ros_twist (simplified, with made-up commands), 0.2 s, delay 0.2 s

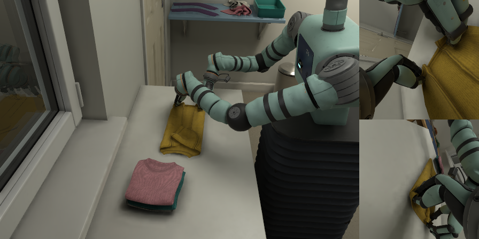R 443 -131 815, 35 5 -94, 5 100 7, 1, tips 13 35 102, 18 48 104, 4 49 104. L 551 -139 814, 34 -4 -94, 3 100 -3, 1, tips 13 -36 102, 17 -50 105, 4 -49 104. Base. Camera 450 1002 1542, 6 -81 -58, -100 -8 1

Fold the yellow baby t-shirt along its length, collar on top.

right_twist: {linear: {x: -0.002, y: -0.003, z: 0.041}, angular: {x: 0.06, y: 0.00, z: 0.00}}
right_gripper: {position: 0.000}
right_thumb: {thumb_x: 0.000, thumb_y: 0.000, thumb_z: 0.000}
right_index: {index_x: 0.000, index_y: 0.000, index_z: 0.000}
right_middle: {middle_x: 0.000, middle_y: 0.000, middle_z: 0.000}
left_twist: {linear: {x: 0.001, y: 0.002, z: 0.042}, angular: {x: 0.09, y: -0.04, z: 0.00}}
left_gripper: {position: 0.000}
left_thumb: {thumb_x: 0.000, thumb_y: 0.000, thumb_z: 0.000}
left_index: {index_x: 0.003, index_y: 0.007, index_z: -0.003}
left_middle: {middle_x: 0.000, middle_y: 0.000, middle_z: 0.000}
cmd_vel: {linear: {x: 0.000, y: 0.000}, angular: {z: 0.00}}
